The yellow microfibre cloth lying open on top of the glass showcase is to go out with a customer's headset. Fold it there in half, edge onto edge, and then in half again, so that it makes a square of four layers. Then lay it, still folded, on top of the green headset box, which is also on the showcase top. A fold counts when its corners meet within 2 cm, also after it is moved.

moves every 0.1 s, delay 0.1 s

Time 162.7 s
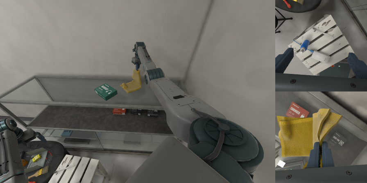C539 R501606467491598515582498558004e526571371 L346659313500600500574500567110e405625247

hold
R509500494500503503500
R519502492499506506500
R533506488498510510500
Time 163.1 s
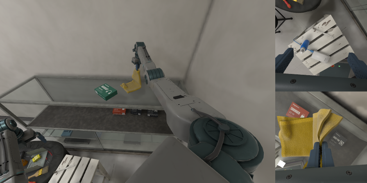C539 R501606467491598515582499557004e527572371 L346659313500600500574500567110e405625247

R540508487497513513500
R543515486496514514500
R541521487496514514500
R539526487496513513500
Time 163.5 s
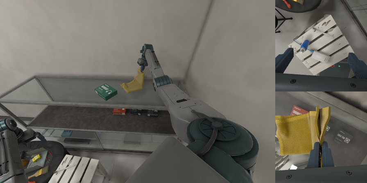C539 R513610464480597515588511545004e541584370 L346659313500600500574500567110e405625247

R537529488497512513500
R535531489498511512500
R534533490498510511500
R534534491498510509500
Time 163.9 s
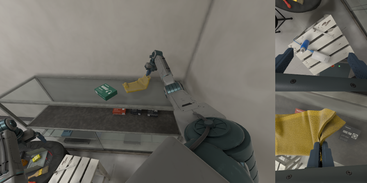C539 R526620460468594515591526532004e559593366 L346659313500600500574500567110e405625247

R534535491498509509500
R534535491498508508500
R534533491498507506500
R530528492499505505500
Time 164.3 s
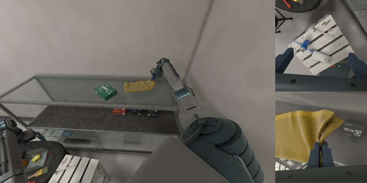C539 R537632458460590516591536522004e573598360 L346659313500600500574500567110e405625247

R524521493499504503500
R515512495
hold
hold
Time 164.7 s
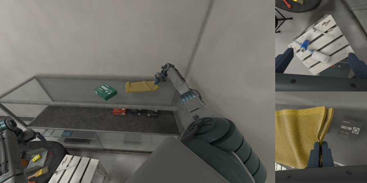C539 R546641457457589517590540516004e580600357 L346659313500600500574500567110e405625247

hold
R500498498500501501500
hold
hold
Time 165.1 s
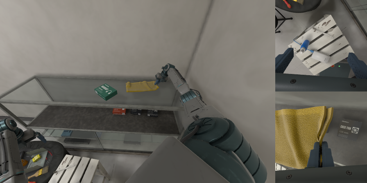C539 R546641456457589517590540516004e581600357 L346659313500600500574500567110e405625247

R500498498500500500500
R500498498500500500540
hold
hold
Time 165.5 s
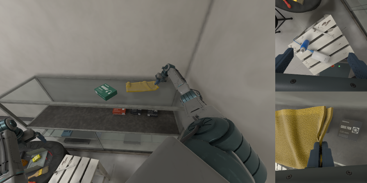C539 R546641457457589517590541516004e581600357 L346659313500600500574500567110e405625247

hold
hold
hold
hold
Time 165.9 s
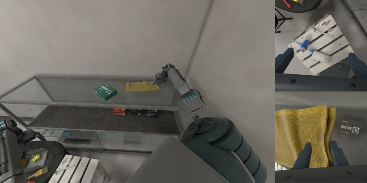C539 R546641456457588517590541516044e581600357 L346659313500600500574500567110e405625247

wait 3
R501493497
R503482496
R503470496500500499500
R496460496501500496500
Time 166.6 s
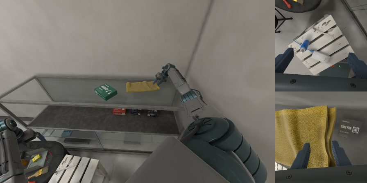C539 R547639456457589517590541516044e582599357 L346659313500600500574500567110e405625247

R483461497502501493500
R466471500502501488500
R452483503503502485500
R443492506503502483500
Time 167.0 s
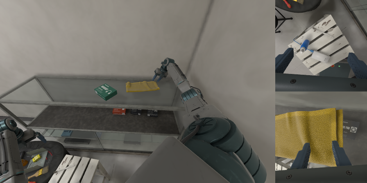C539 R542628456463591519593534516044e579598358 L345659313500600500574500567110e404625247

R440494507504502482500
R441494506503502482500
R442494505503502483500
R443494505503502483500
